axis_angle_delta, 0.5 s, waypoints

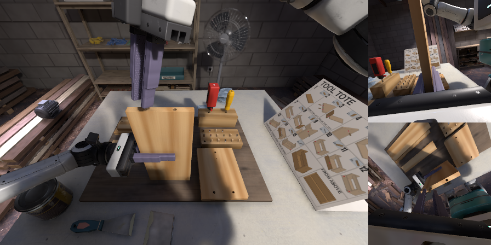R 395 84 373, -11 24 -96, -68 -73 -11, 22. L 397 37 176, -1 -100 1, -100 1 0, 15. Base. Head 0 43. Camera 153 0 529, 73 0 -68, 0 -100 0

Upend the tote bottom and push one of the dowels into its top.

right position: 0.1 -0.9 0.7; rotation: 0.06 -0.38 0.92 33.1
left position: 0.0 0.0 -0.4; rotation: 0.94 0.32 0.15 0.7; gripper: 0.0
base: 0.0 0.0 0.0
head: 0.1 0.0
